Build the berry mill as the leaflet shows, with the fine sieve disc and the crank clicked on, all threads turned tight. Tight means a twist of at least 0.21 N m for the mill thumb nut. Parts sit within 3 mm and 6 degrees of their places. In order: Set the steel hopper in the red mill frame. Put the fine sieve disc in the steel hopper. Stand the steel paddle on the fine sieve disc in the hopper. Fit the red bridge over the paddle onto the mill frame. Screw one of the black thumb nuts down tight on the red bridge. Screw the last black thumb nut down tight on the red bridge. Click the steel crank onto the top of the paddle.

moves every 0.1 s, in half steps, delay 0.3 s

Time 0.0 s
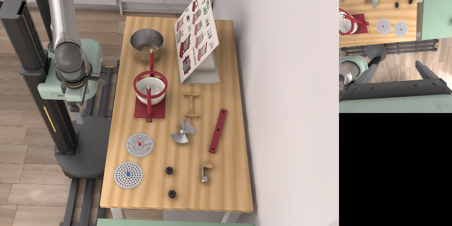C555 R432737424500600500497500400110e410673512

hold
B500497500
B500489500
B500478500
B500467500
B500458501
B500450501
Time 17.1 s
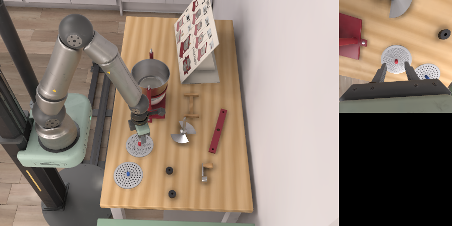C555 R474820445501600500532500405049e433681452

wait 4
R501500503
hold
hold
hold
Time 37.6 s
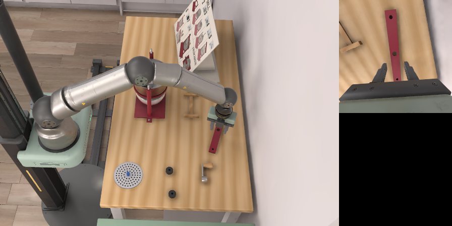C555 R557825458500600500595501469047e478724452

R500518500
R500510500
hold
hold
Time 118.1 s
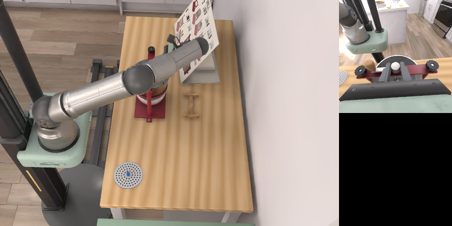C555 R482779508415552503503500600025e477720440

hold
hold
R500498500
hold
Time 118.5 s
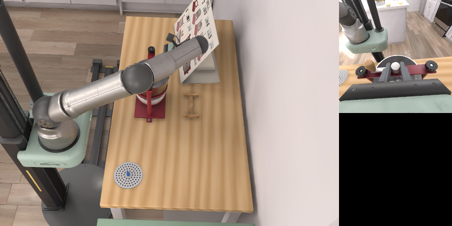C555 R482778508416554503503499600025e476719440

hold
R500502500
R500504500499500502500
R501506498
R501506498
R500504500
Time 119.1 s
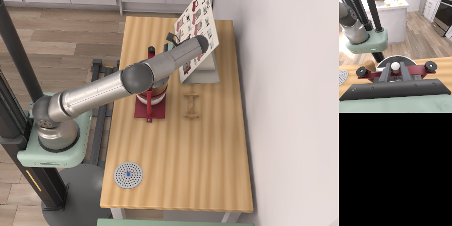C555 R482777508416554503504499600025e476719440

R500504500499500502517
hold
R500502500500500500500
hold
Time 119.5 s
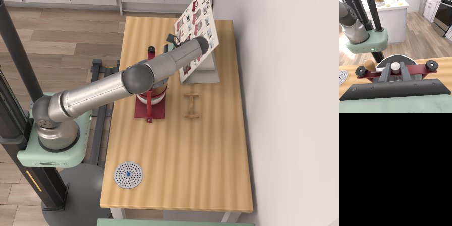C555 R482779508416553503504500600025e477719440

R500500500
R503494499501500498500
R504484500500500496500
R509470499499500491500
R515458499499500487500
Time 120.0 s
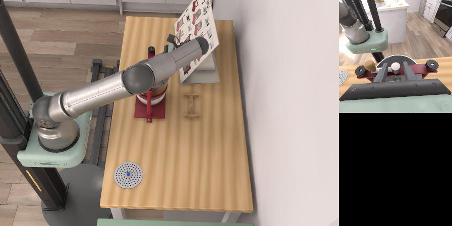C555 R482779508415553503504500600042e477720440

R520448499500500478500
R520444499500500472500
R520442499499500470500
R522446500498500471500
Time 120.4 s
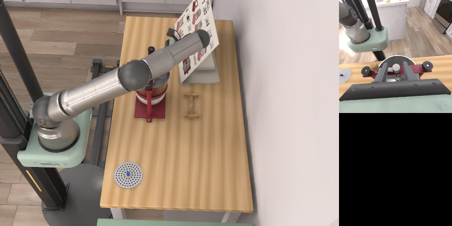C555 R485771508420560503504500600042e474715440

R517460500498500478500
R509476499499500485500
R504490500
hold
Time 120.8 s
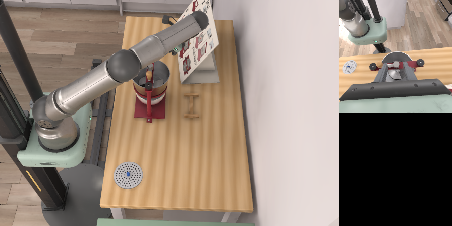C555 R489759508435576502504500600042e466705441

hold
R500500500
hold
hold
